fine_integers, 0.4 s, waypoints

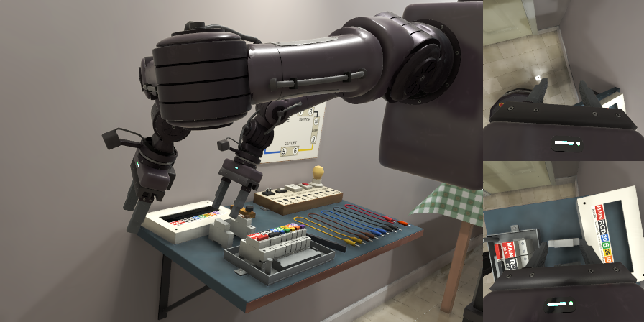R 523 95 97, 3 38 -92, 100 -5 1, 63. L 446 405 157, 30 14 -94, 90 -36 23, 63. Base. Camera -228 791 458, 70 -68 -22, -67 -73 12
52254,9529,9680,-20603,-19613,-4183,6338,44628,40545,15694,24945,17402,5155,6297,0,0,0

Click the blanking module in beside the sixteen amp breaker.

52202,9561,7922,-20609,-19610,-4170,6338,44653,40551,15674,24944,17403,5152,6297,4,-2,4
